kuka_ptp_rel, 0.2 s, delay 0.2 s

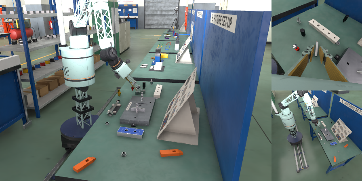R joints 109 57 105 -111 -42 -151, -12 -791 51, 59 -21 -78, -33 -94 0, 25. Torso joints 220. Base. Camera -1095 -1820 586, 67 65 -35, 69 -72 0

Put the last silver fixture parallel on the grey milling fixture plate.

PTP_REL {A1 -0.23, A2 0.30, A3 -0.25, A4 -0.10, A5 0.16, A6 -0.04}
GRIP(29.5)
